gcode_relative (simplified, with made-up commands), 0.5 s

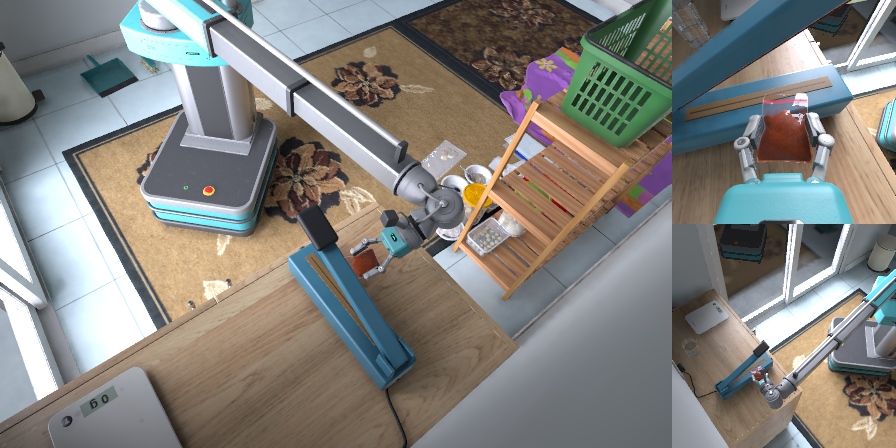R 815 693 98, 47 -74 -48, -84 -54 -1, 47. Camera 1229 663 834, -56 -4 -83, -14 99 5

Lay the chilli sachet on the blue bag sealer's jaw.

G91 G1 X35.2 Y-12.4 Z0.2 A0.0 B0.1 C11.4 S46.8
